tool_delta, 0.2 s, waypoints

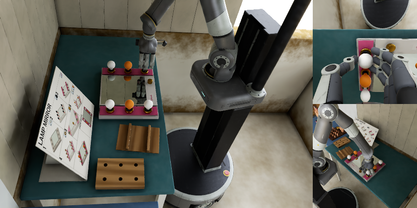R 47 986 1225, -1 100 2, 4 2 -100, 39, tips 0 -30 176, 30 25 177, 0 32 179, -30 25 177. Base. Camera 1923, 8 73 68, 99 -11 0

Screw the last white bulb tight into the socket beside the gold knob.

R500501501498501558485t500505499i500500500m500492498r500500500 B500500500
